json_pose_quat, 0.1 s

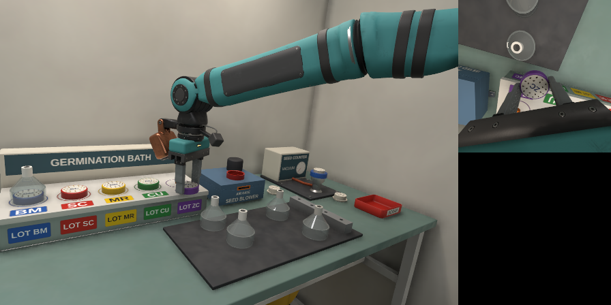R 751 240 101, -1 0 -100, -45 89 0, 55. Base. Camera 139 581 354, 78 -59 -22, -58 -81 9
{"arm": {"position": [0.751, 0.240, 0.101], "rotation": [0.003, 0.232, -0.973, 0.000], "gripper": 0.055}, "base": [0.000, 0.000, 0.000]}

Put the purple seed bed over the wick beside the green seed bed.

{"arm": {"position": [0.817, 0.225, 0.113], "rotation": [-0.001, 0.405, -0.914, 0.000], "gripper": 0.049}}
